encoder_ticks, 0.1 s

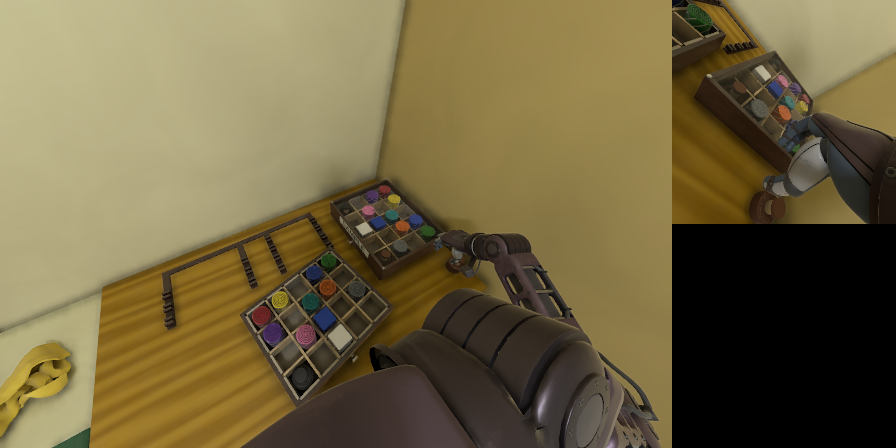R joints -41 32 50 110 57 -58 -26, 242 -501 973, 0 -15 -99, 100 -7 1, 42, tips 13 12 105, 20 66 105, 5 67 105, -8 34 55, -18 33 50. Torso joints 827. Base. Camera 113 -43 1548, 54 -32 -78, -52 -85 0
1581,2415,2611,3295,2696,1386,1754,42,13,12,105,20,66,105,5,67,105,-8,34,55,-18,33,50,827,0,0,2048

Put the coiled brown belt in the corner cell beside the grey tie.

1558,2411,2643,3297,2681,1389,1768,43,13,12,105,20,67,105,5,66,105,-8,34,55,-18,33,50,828,0,0,2048
